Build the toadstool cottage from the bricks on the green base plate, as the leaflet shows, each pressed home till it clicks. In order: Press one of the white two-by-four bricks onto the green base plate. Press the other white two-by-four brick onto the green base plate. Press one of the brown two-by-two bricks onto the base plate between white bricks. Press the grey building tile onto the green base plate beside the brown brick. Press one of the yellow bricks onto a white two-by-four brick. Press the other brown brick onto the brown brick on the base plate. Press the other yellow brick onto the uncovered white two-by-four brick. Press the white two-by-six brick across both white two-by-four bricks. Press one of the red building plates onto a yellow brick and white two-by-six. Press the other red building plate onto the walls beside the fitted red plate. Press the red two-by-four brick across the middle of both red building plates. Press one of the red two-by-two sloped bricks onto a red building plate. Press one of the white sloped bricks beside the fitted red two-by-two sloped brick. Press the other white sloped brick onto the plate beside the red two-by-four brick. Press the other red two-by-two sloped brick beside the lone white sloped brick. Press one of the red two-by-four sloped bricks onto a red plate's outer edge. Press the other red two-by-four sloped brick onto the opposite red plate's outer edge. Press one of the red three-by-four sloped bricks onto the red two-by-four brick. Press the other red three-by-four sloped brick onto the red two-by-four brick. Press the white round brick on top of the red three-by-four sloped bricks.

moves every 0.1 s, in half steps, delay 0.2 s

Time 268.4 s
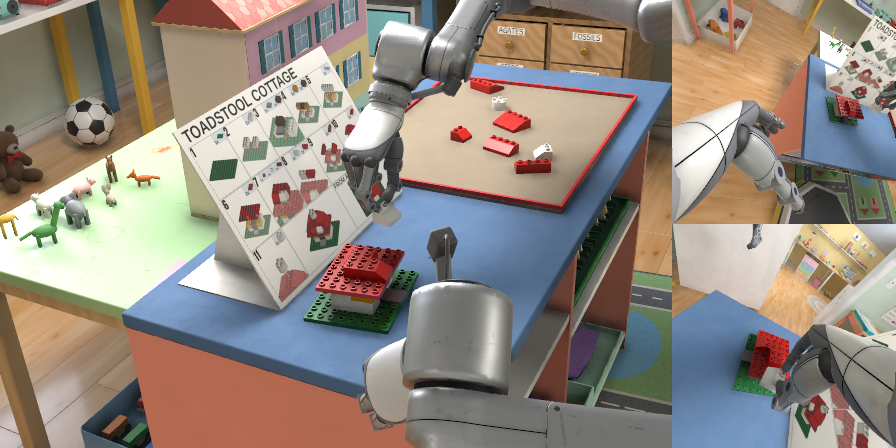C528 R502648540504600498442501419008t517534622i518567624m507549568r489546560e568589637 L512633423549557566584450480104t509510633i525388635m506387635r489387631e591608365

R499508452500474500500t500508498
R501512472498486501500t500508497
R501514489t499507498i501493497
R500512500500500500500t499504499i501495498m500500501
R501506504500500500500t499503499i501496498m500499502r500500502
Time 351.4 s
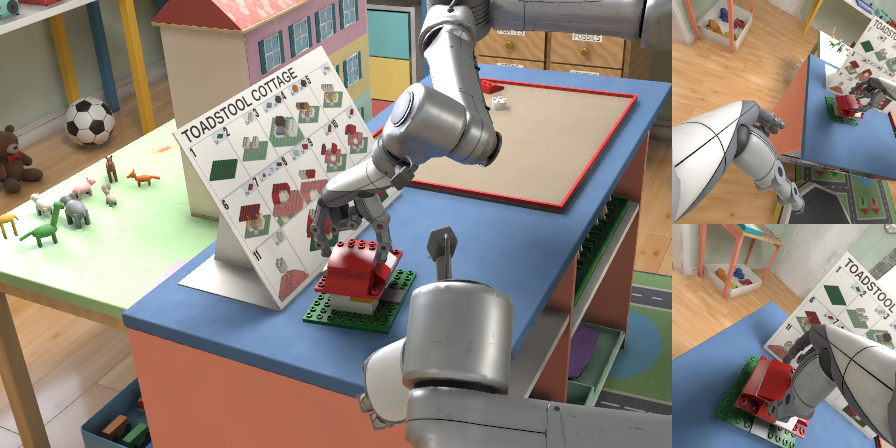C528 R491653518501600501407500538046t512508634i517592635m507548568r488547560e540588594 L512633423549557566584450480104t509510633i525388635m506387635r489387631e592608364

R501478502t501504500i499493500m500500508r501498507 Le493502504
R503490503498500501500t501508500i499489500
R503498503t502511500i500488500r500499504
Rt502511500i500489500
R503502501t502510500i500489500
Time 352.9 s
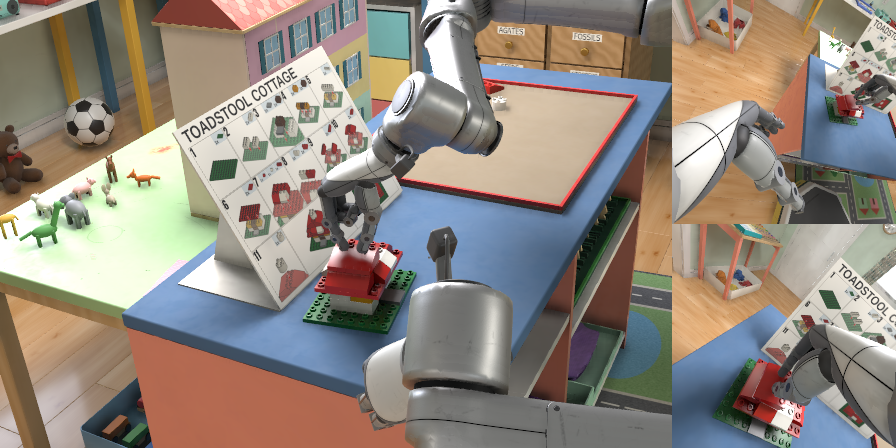C528 R491650518500600500407500538003t516535634i517561635m507547580r489544572e540584595 L512633423549557566584450480104t509510633i525388635m506387635r489387631e592607364

Rt501512496i502491496m500500497r500500497
Rt499498501i499504501m500500501r500500501
Rr500500502
Rm500500502r500500502
hold
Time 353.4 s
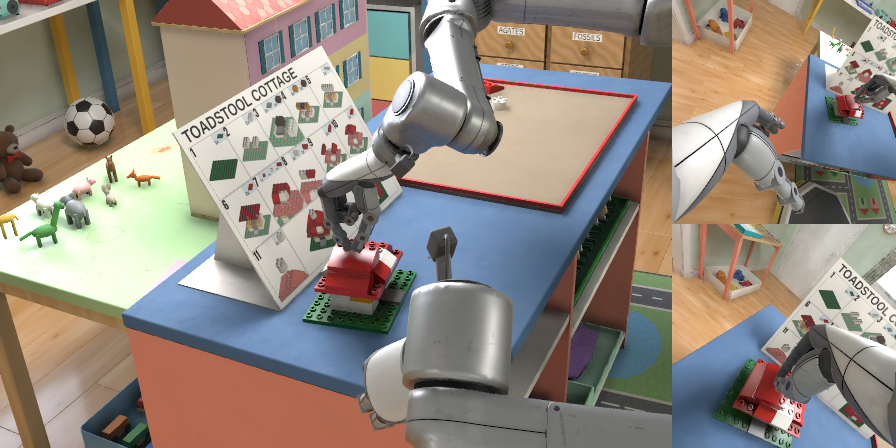C528 R491650518500600500407500538000t517542633i518558634m507547579r489543570e540584595 L512633423549557566584450480104t509510633i525388635m506387635r489387631e592607364

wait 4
R503508501
R503514501
R503518501
R503518503
R503522503
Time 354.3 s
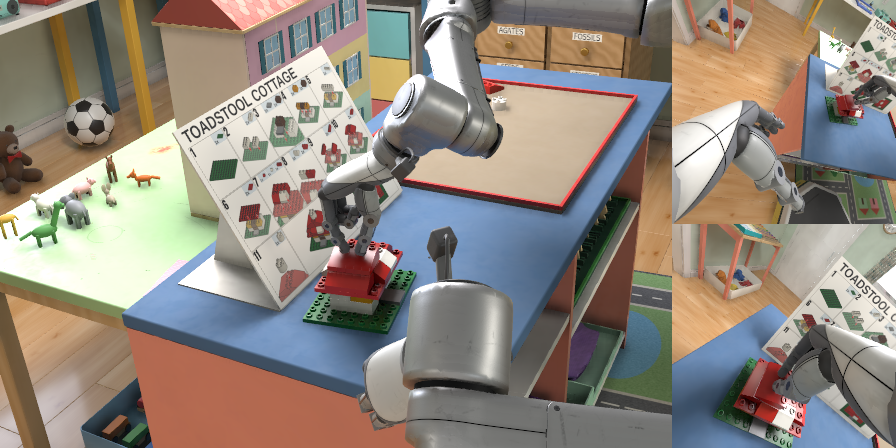C528 R491651518500600500407500538000t517539634i517562635m507547580r489543571e540585595 L512633423549557566584450480104t509510633i525388635m506387635r489387631e592607364

R502526506
R502530506
R502534506t500498501i500502501
R502538506t500498501
R503538508t499497501
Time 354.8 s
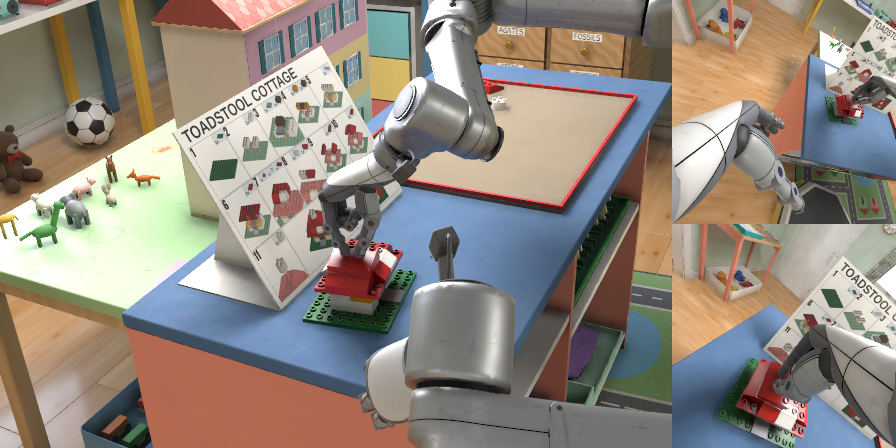C528 R491651517500600500407500538000t517540634i517561635m507547580r489543571e540586594 L512633423549557566584450480104t509510633i525388635m506387635r489387631e592607364

R503538509i499504502
Ri499504501
R503538509t499495501i499505501
hold
R503534509t499493501i499507501
R503518509t499492502i499508502
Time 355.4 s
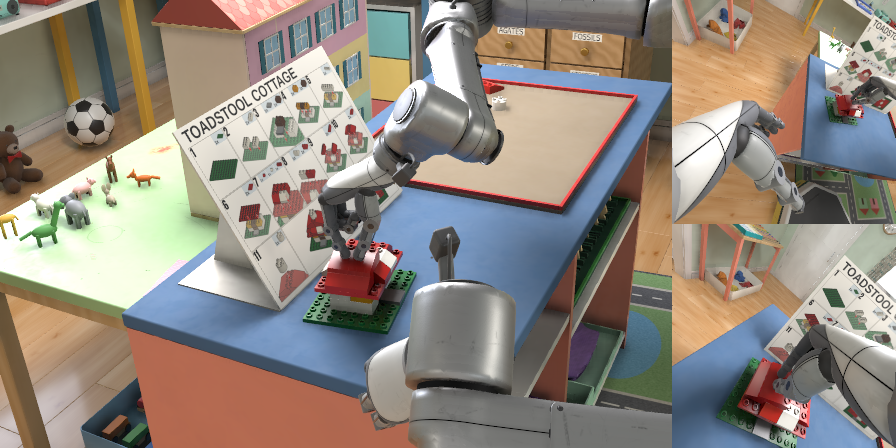C528 R490652517499600500407499538000t517540634i517561635m507547580r489543571e540587594 L512633423549557566584450480104t509510633i525388635m506387635r489387631e591607365

R503500509i498509502
R503480509t498491502i498509502
R506464513t498492501i498510501
R515458537
R525466568500502500500t499496499i500504499e522478554
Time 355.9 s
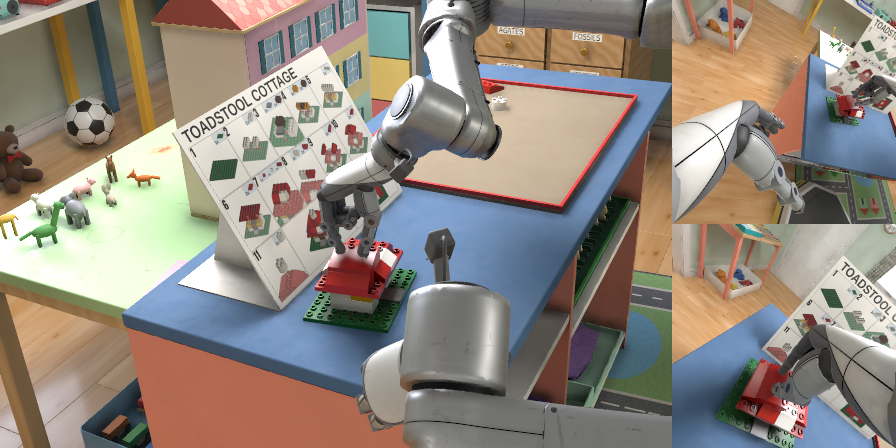C528 R490650518500600500407500538009t515532635i516568636m507547580r489543571e540586595 L511633423549557566584450480104t509510633i525388635m506387635r489387631e591607365

R533480603500506500500t499495499i500505499e537478578
R540490624500508500500t499492499i501508499e550482593
R543498633500508500500t498490500i500510500e560490598
R545500633500508500500t498489500i500511500e570488595
R547502632499510498500t498489500i499511500
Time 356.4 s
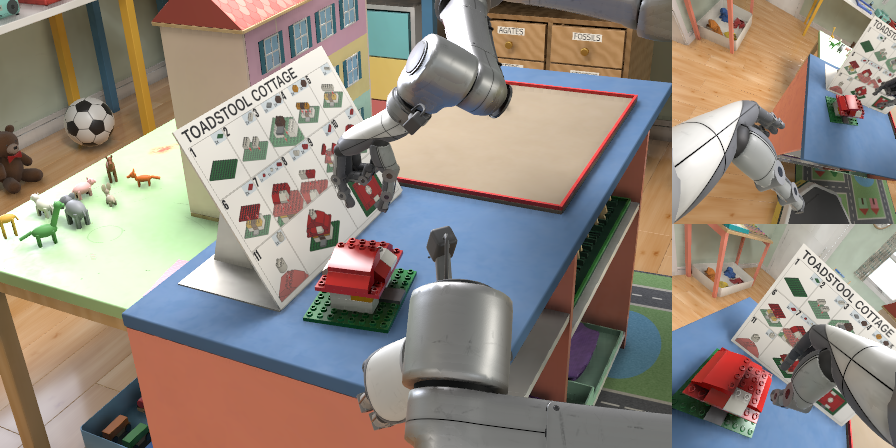C528 R498643540499600500409499541023t514524634i517578635m507547580r489543571e549580613 L512633423549557566584450480104t509510633i525388635m506387635r489387631e592607364

R547502632501510497500t498489500i500511500
R546500630502510499500t498490500i500510500
R551504631502512499500
R552504630499512498500e602478565
R554502628499510498500e608474556
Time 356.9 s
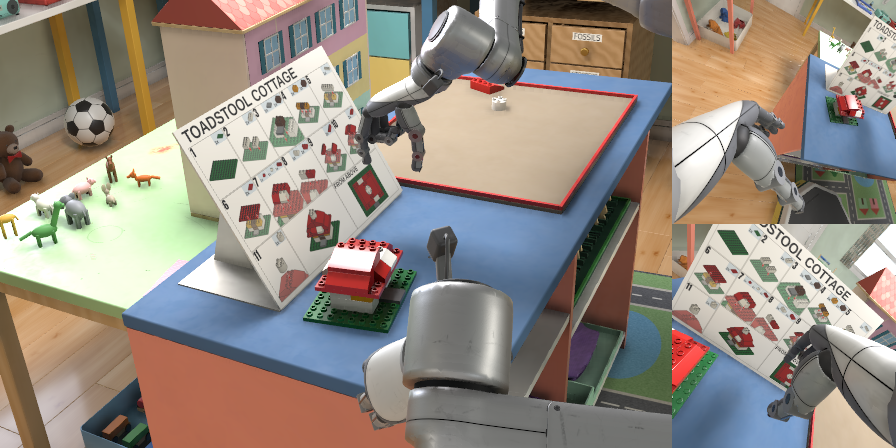C528 R509643574499600500413499549048t511507634i516595635m507547580r489543571e572577638 L512633423549557566584450480104t509510633i525388635m506387635r489387631e592607364

R556502627500510500500i500501500e610474545
R556504627500512500500
R557502626500512500500
R557502626500512500500
R557502626502512499500
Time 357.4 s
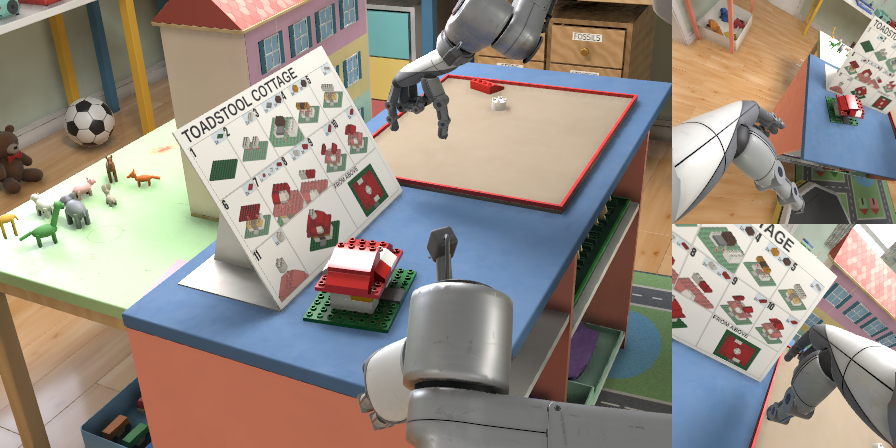C528 R523643607500600499418500557051t511505634i516597635m507547580r489543571e604570654 L512633423549557566584450480104t509510633i525388635m506387635r489387631e591607365

R557502626502512499500
R559504626500512500500
R560504628500512500500
R557502626500512500500e572480488
R556502627500512500500e561486488
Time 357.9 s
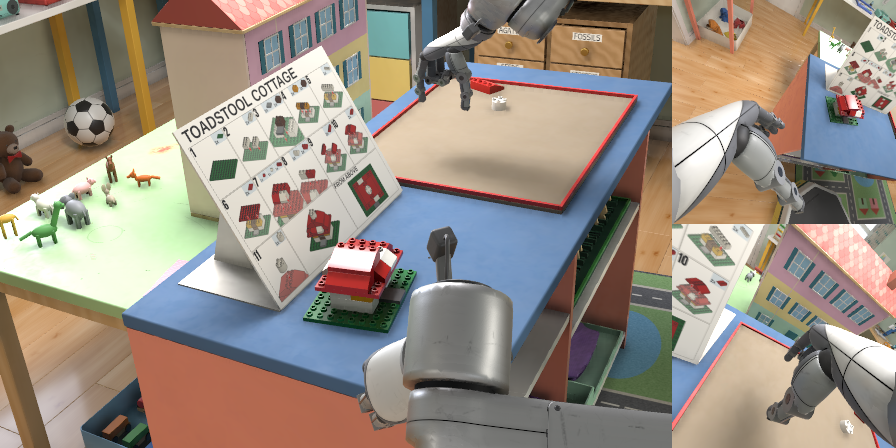C528 R538643639500600500424500565051t511505634i516597635m507547580r489543571e634562655 L512633423549557566584450480104t509510633i525388635m506387635r489387631e591607365

R554502628500512500500e549488488
R556504627502512499500
R554502628502512499500
R552504628500512500500
R548502629501510502500
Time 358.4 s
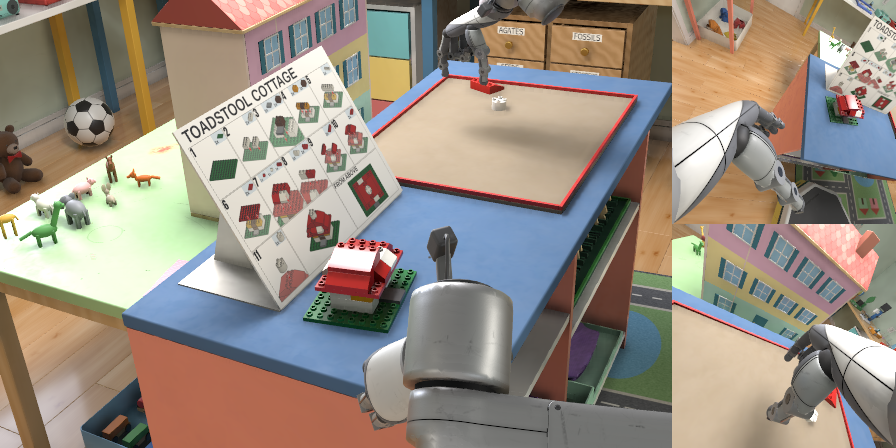C528 R552643672500600500432500573051t511505634i516597635m507547580r489543571e651556651 L512633423549557566584450480104t509510633i525388635m506387635r489387631e591607365

R546504630503510501500e498502501
R547506632502510499500e489506504
R544510631502510499500e475508508
R542520629502510499500e463512515
R540532624500510500500e451520519
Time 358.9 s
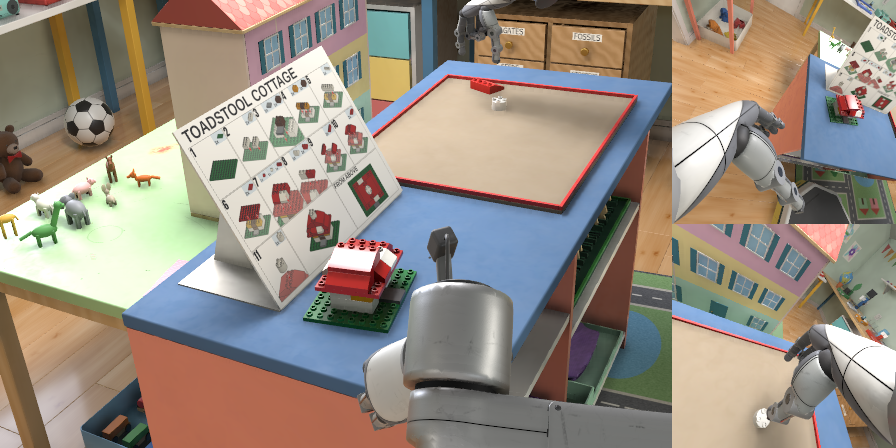C528 R564643705500600500438500579051t511505634i516597635m507547580r489543571e653555650 L512633423549557566584450480104t509510633i525388635m506387635r489387631e591607365

R530550602500508500500
R521562575502506499500
R513562546502504499500
R508554523502504499500
R503542508
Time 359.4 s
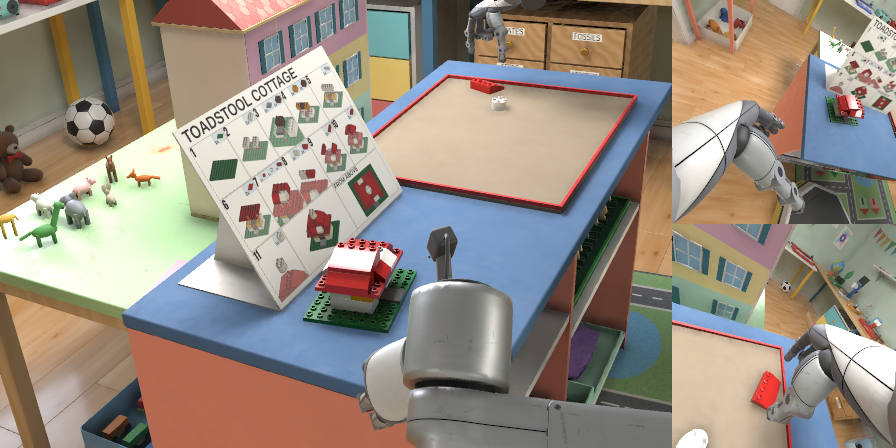C528 R571653731500600499444500583051t511505634i516597635m507547580r489543571e641560654 L512633423549557566584450480104t509510633i525388635m506387635r489387631e591607365

R499528504
R501516504
R501510502
R501506502
hold
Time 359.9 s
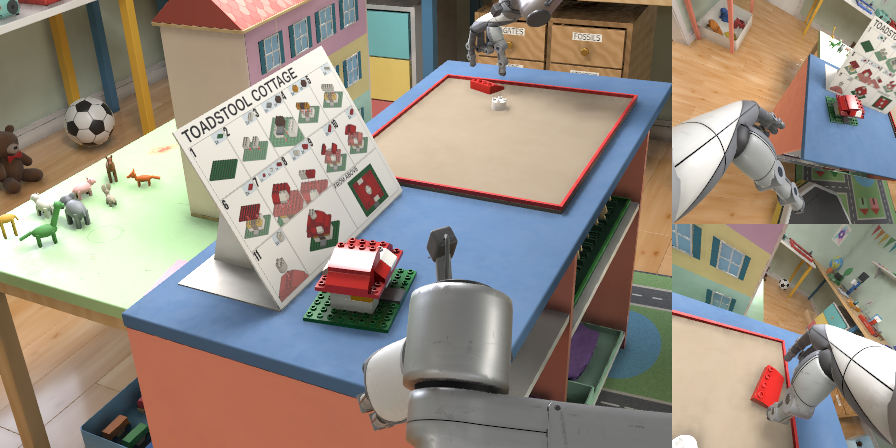C528 R572661732500600500445500584051t511505634i516597635m507547580r489543571e636563656 L512633423549557566584450480104t509510633i525388635m506387635r489387631e591607365

hold
hold
hold
R501506502
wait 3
R501520504
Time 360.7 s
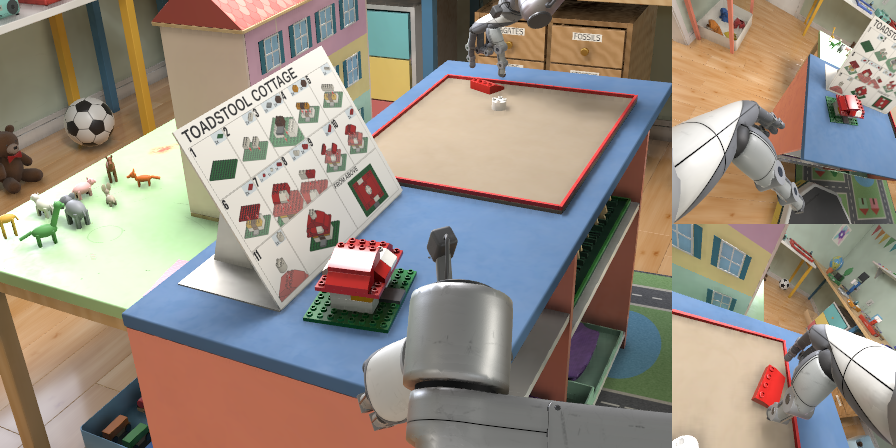C528 R572661732500600500445500584051t511505634i516597635m507547580r489543571e635564656 L512633423549557566584450480104t509510633i525388635m506387635r489387631e591607365

R501536504t500499500i500499500
R501542504t500502500i500495500
R501534504
R501524504i500495500
R501516502t500502500i500495500
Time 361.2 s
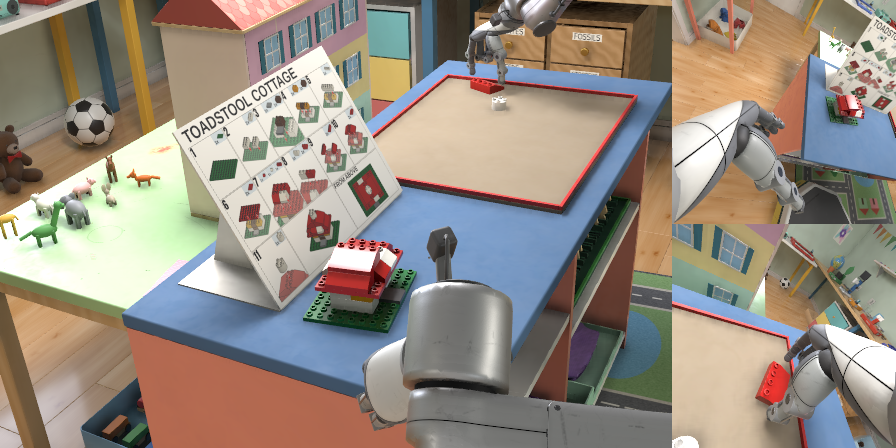C528 R572667732500600500445500584051t511505634i516596635m507547580r489543571e632566657 L512633423549557566584450480104t509510633i525388635m506387635r489387631e591607365

R503512501t500502500i500495500
Rt500502500i500495500
R503506501t500502500i500495500
R503506501i500495500
Rt499498500i500499500
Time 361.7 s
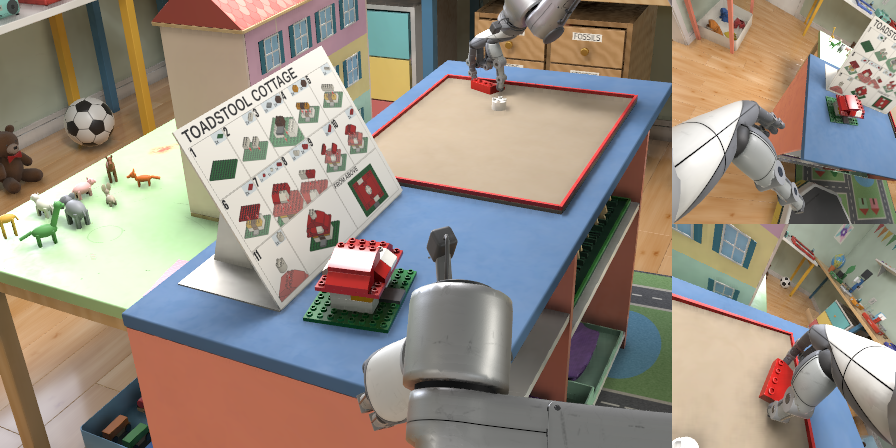C528 R572670732500600500445500584043t512508634i516587635m507547580r489543571e630568657 L512633423549557566584450480104t509510633i525388635m506387635r489387631e591607365

Rt500510500i501489499m500500499r500500499
Rt501523498i502478496m500500496r500500497
Rt502533495i503470492r500500497
Rt502532495m500500497r500500497
Rt502533494i504469492m500500497r500500497
